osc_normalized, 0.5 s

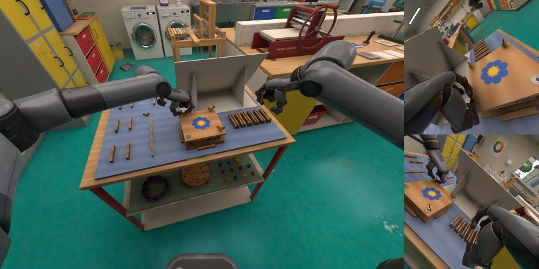R 574 -240 189, 1 0 -100, 92 39 0, 17, tips 17 23 108, 26 70 109, 6 44 74, -13 40 66. L 671 81 85, 7 2 -100, -51 86 -2, 6, tips 18 -31 108, 25 -60 108, 6 -45 63, -14 -42 56. Base. Head 0 47. Camera 130 -1 524, 68 -1 -73, -1 -100 0

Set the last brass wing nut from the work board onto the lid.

[0.000, 0.000, 0.000, 0.000, 0.000, 0.000, 0.63, 0.000, 0.000, 0.000, 0.000, 0.000, 0.000, 0.000, 0.000, 0.000, 0.000, 0.000, 0.000, 0.000, 0.000, 0.000, 0.000, 0.000, 0.000, 0.68, -0.006, 0.034, -0.002, 0.005, -0.048, 0.005, 0.000, 0.010, 0.068, 0.000, 0.009, 0.056, 0.000, 0.000, 0.000, 0.000, 0.000]
